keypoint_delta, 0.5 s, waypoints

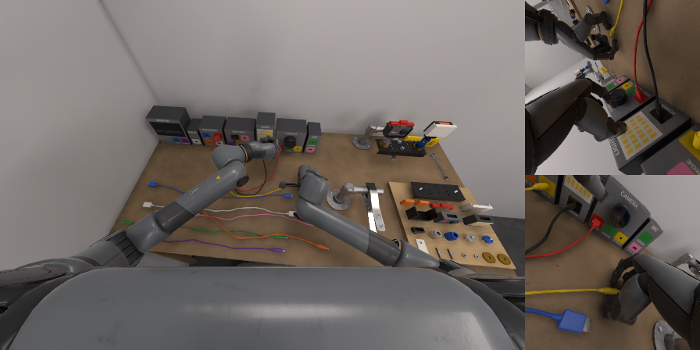R 155 620 346, -1 100 6, 26 -6 96, 11, tips 17 27 107, 26 65 109, 6 44 75, -13 40 67. L 31 505 473, 25 24 94, -95 -13 28, 14, tips 25 -24 124, 26 -75 124, 6 -35 76, -12 -33 68. Base. Head 0 58. Camera 1440, 0 85 53, 100 0 0

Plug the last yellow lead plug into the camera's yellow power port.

R500500501502500506499501493t500505500i500496500m500500500r500500500 L500500501t500500500i500500501m500499500r500500499 B500500500
